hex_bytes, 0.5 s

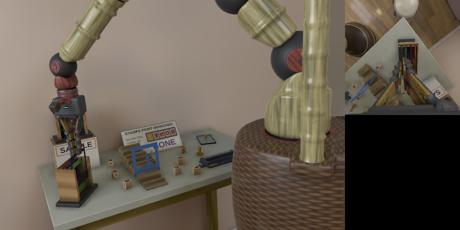R -345 368 1015, 0 100 -1, -98 0 19, 1. Base. Camera 539, -2 26 97, 100 7 0

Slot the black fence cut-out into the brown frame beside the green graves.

7FC7FF9837F87FD800E7B800800800
